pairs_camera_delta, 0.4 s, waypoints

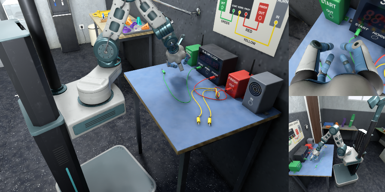R 208 -187 1170, 36 34 87, 22 87 -44, 34, tips 0 -26 158, 27 0 158, 0 27 157, -26 0 158. Base. Camera 614, -4 -81 -58

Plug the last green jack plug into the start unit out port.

position x=-47 y=+4 z=+8 rotation rx=+5.9 ry=-20.7 rz=-18.6 grip=+1 index index_x=+0 index_y=+0 index_z=+0 middle middle_x=+0 middle_y=-1 middle_z=+0 ring ring_x=+0 ring_y=+0 ring_z=-1 | base forward=+0 left=+0 turn_left=+0.0
